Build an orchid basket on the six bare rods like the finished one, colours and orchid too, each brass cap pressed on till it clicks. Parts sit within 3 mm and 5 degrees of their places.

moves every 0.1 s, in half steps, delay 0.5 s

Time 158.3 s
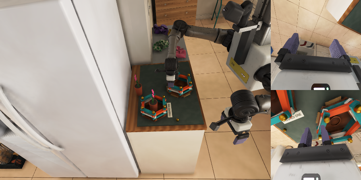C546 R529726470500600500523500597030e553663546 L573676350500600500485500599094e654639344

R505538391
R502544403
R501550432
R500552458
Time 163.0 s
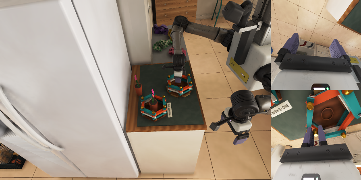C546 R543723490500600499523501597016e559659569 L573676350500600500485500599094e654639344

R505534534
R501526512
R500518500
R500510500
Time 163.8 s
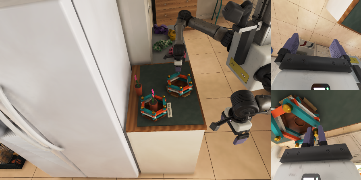C546 R548729517500600500523500597016e570664593 L573676350500600500485500599094e654639344

R498512500
R500518500
R500518500
R500518500
R500514500
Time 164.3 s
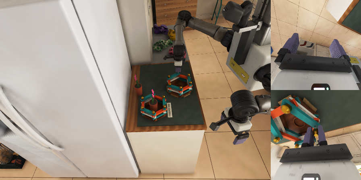C546 R548729517500600500523500597016e570665594 L573676350500600500485500599094e654639344

R500508500e500496500
hold
hold
R500506500500500500514
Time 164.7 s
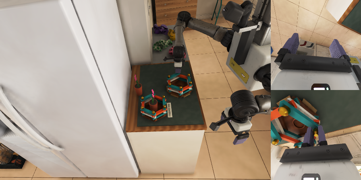C546 R548733517500600500523500597016e569667593 L573676350500600500485500599094e654639344

hold
hold
hold
hold
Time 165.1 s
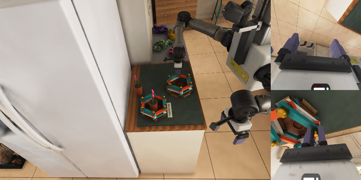C546 R548734517500600500523500597016e569666593 L573676350500600500485500599094e654639344

hold
R500496500
R500484500
R500472496
R496472482
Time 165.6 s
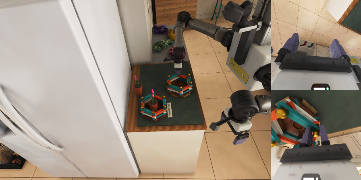C546 R548734517500600500523500597030e569667593 L573676350500600500485500599094e654639344

R495482468
R495504472
R497524488
R500530500
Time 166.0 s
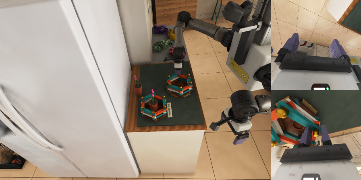C546 R548732517500600500523500597030e569665593 L573676350500600500485500599094e654639344

R500534502
R500536502
hold
hold
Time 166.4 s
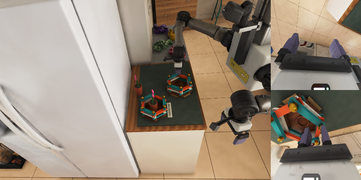C546 R547730512500600500523500597031e567664589 L573676350500600500485500599094e654639344

hold
R500522500496500502540
R498504500496498502540
R482474498497494506540e506484503
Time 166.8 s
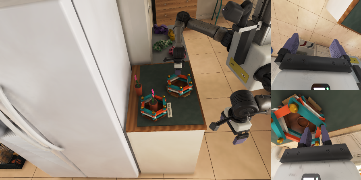C546 R547730512500600501523499597031e566664588 L573676350500600500485500599094e654639344

R457446494497488514540e508468497
R416440486501476530540e500468484
R383458480502464540540e489484473
R363476474501458546532e483498472
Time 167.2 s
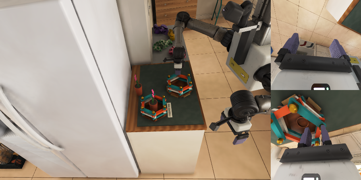C546 R547730512500600502523498597031e566664588 L573676350500600500485500599094e654639344

R356486472499456550500e481512476
R356494472495456551500e482522480
R360494472491456549500e482530484
R371498473489460545500e483536488
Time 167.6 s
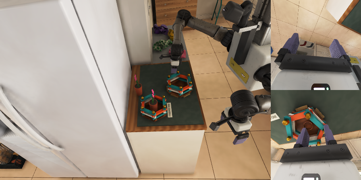C546 R531721510482598501507500600055e566659585 L573676350500600500485500599094e654639344

R387506475488466539500e485540491
R412516481489472531500
R434524485490478523500
R461528492493488515500
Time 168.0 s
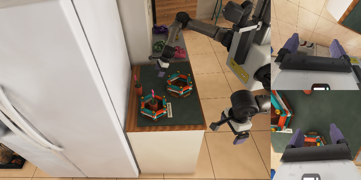C546 R502718504452587488476501597078e562663580 L573676350500600500485500599094e654639344

R481526496497494506500
R494514499498498502500
R498506500
hold
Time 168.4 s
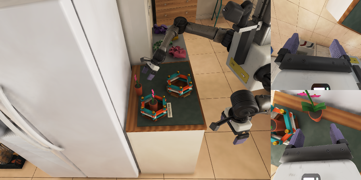C546 R483721500438573470456500590078e559671578 L573676350500600500485500599094e654639344

hold
hold
hold
Re501478494
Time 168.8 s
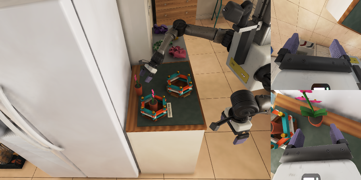C546 R480724499437570467454500589078e558674577 L573676350500600500485500599094e654639344

Re503458486
Re502448478
Re504450478
Re503450474
Re505450469
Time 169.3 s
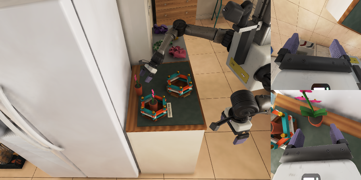C546 R481725499437571467454500589078e558672577 L573676350500600500485500599094e654639344

Re504462476
hold
hold
hold
